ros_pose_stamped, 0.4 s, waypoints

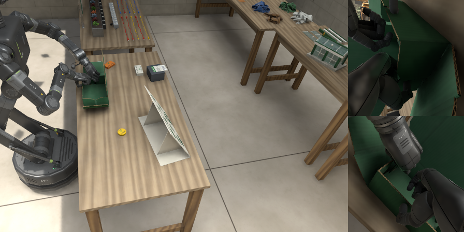R 379 50 63, 15 5 -99, 93 34 16, 19, tips 17 23 107, 17 70 108, 6 44 74, -10 40 66, -21 39 60. L 476 132 43, 66 3 -75, -4 100 0, 0, tips 18 -37 107, 19 -51 107, 7 -45 62, -10 -43 56, -22 -41 51. Base. Camera 597 -1569 1324, 20 69 -70, 98 -19 9
right_pose: {position: {x: 0.3791, y: 0.0504, z: 0.0630}, orientation: {x: 0.572, y: 0.817, z: 0.064, w: 0.044}}
right_gripper: {position: 0.0194}
right_thumb: {thumb_x: 0.0170, thumb_y: 0.0226, thumb_z: 0.1069}
right_index: {index_x: 0.0169, index_y: 0.0703, index_z: 0.1077}
right_middle: {middle_x: 0.0062, middle_y: 0.0437, middle_z: 0.0742}
right_ring: {ring_x: -0.0101, ring_y: 0.0405, ring_z: 0.0661}
right_little: {little_x: -0.0210, little_y: 0.0393, little_z: 0.0596}
left_pose: {position: {x: 0.4758, y: 0.1318, z: 0.0430}, orientation: {x: -0.018, y: 0.934, z: 0.009, w: 0.356}}
left_gripper: {position: 0.0000}
left_thumb: {thumb_x: 0.0181, thumb_y: -0.0369, thumb_z: 0.1066}
left_index: {index_x: 0.0193, index_y: -0.0507, index_z: 0.1075}
left_middle: {middle_x: 0.0065, middle_y: -0.0452, middle_z: 0.0623}
left_ring: {ring_x: -0.0100, ring_y: -0.0432, ring_z: 0.0556}
left_little: {little_x: -0.0218, little_y: -0.0414, little_z: 0.0507}
base: {forward: 0.0000, left: 0.0000, turn_left: 0.000}

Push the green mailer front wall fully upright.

right_pose: {position: {x: 0.3809, y: 0.0512, z: 0.0646}, orientation: {x: 0.572, y: 0.817, z: 0.057, w: 0.042}}
right_gripper: {position: 0.0186}
right_thumb: {thumb_x: 0.0169, thumb_y: 0.0238, thumb_z: 0.1059}
right_index: {index_x: 0.0166, index_y: 0.0701, index_z: 0.1080}
right_middle: {middle_x: 0.0061, middle_y: 0.0437, middle_z: 0.0743}
right_ring: {ring_x: -0.0102, ring_y: 0.0400, ring_z: 0.0655}
right_little: {little_x: -0.0211, little_y: 0.0393, little_z: 0.0591}
left_pose: {position: {x: 0.4722, y: 0.1311, z: 0.0458}, orientation: {x: -0.044, y: 0.866, z: 0.022, w: 0.498}}
left_thumb: {thumb_x: 0.0203, thumb_y: -0.0558, thumb_z: 0.0943}
left_index: {index_x: 0.0233, index_y: -0.0348, index_z: 0.0962}
left_middle: {middle_x: 0.0065, middle_y: -0.0453, middle_z: 0.0625}
left_ring: {ring_x: -0.0102, ring_y: -0.0435, ring_z: 0.0554}
left_little: {little_x: -0.0214, little_y: -0.0414, little_z: 0.0507}
